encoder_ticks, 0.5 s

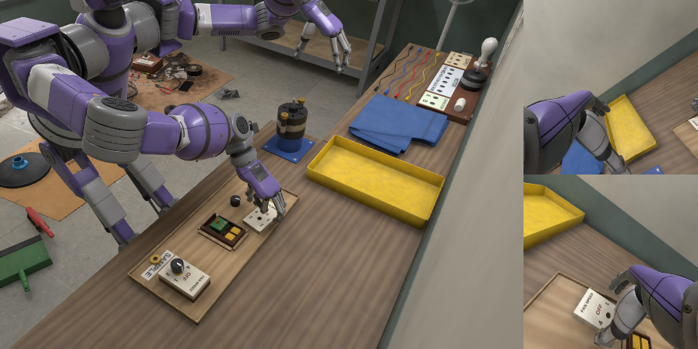R joints 124 17 -117 102 -129 71 -72, 540 -9 52, -1 0 -100, 99 -17 -1, 77, tips 15 1 124, 24 93 125, 6 93 125, -10 40 66. L joints 105 50 -35 109 64 -109 39, 525 252 340, 0 0 -100, -100 0 0, 96, tips 15 12 123, 21 -106 124, 4 -106 125, -13 -107 122. Torso joints 396. Base. Camera 840 -590 761, -35 65 -67, 86 51 5
3462,2245,719,3207,584,2861,1230,77,15,1,124,24,93,125,6,93,125,-10,40,66,3247,2619,1646,3288,2778,810,2497,96,15,12,123,21,-106,124,4,-106,125,-13,-107,122,396,0,0,2048

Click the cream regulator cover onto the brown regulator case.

3457,2242,717,3203,573,2858,1235,72,15,5,124,24,89,125,6,90,125,-10,40,65,3250,2618,1646,3287,2779,808,2496,96,15,12,123,21,-106,124,4,-106,125,-13,-107,122,394,0,0,2048
